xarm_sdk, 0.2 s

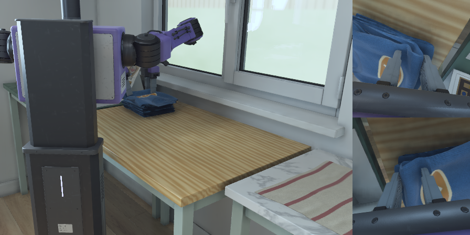R 565 -229 858, -2 -2 -100, -78 -62 3, 36. L 483 -121 857, -10 -35 -93, 74 59 -31, 36. Base. Camera -1123 -339 1243, 95 -1 -30, -1 -100 2
right.set_servo_cartesian([565.2, -229.4, 857.6, 178.2, -0.1, -51.7])
right.set_gripper_position(328)
left.set_servo_cartesian([482.8, -120.9, 856.6, -161.8, 11.5, 132.3])
left.set_gripper_position(328)
base.move(0.0, 0.0, 0.0)

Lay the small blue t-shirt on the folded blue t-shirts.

right.set_servo_cartesian([570.6, -223.1, 858.4, 179.3, -0.2, -51.7])
right.set_gripper_position(329)
left.set_servo_cartesian([489.4, -114.3, 857.4, -161.7, 11.5, 132.5])
base.move(0.2, 0.0, 0.0)
